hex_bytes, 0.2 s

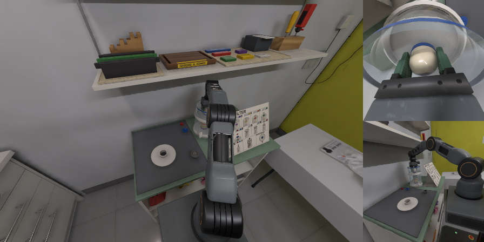R 183 532 684, 0 100 0, -99 0 -15, 55. Base. Camera 745, 0 68 73, 100 0 0

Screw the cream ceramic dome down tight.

800800800800800800425800800800
